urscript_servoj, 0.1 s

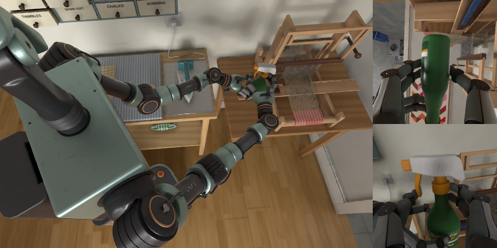R joints 36 -8 49 87 -48 -4, 733 31 1110, 59 80 -1, 80 -59 -5, 55, tips 0 -39 146, 12 34 147, -12 33 147. L joints 28 -9 59 -132 36 27, 738 32 1011, 75 -55 -37, 59 81 0, 44, tips 0 32 145, 12 -30 146, -12 -30 147. Torso joints 862. Camera 150 -283 1866, 22 36 -91, 84 -55 -2
servoj([0.6254, -0.1458, 0.8512, 1.5250, -0.8407, -0.0658]) # right
rq_move(143) # right
set_thumb([0.000, -0.039, 0.146]) # right
set_index([0.012, 0.034, 0.147]) # right
set_middle([-0.012, 0.033, 0.147]) # right
servoj([0.4884, -0.1536, 1.0258, -2.2995, 0.6232, 0.4683]) # left
rq_move(165) # left
set_thumb([0.000, 0.032, 0.145]) # left
set_index([0.012, -0.030, 0.146]) # left
set_middle([-0.012, -0.030, 0.147]) # left
set_torso([0.862])

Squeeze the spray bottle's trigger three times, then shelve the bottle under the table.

servoj([0.6228, -0.1467, 0.8557, 1.5229, -0.8408, -0.0621]) # right
rq_move(217) # right
set_thumb([0.000, -0.009, 0.137]) # right
set_index([0.012, 0.017, 0.142]) # right
set_middle([-0.012, 0.017, 0.142]) # right
servoj([0.4849, -0.1543, 1.0333, -2.3008, 0.6239, 0.4693]) # left
rq_move(195) # left
set_thumb([0.000, 0.008, 0.138]) # left
set_index([0.012, -0.010, 0.140]) # left
set_middle([-0.012, -0.009, 0.141]) # left
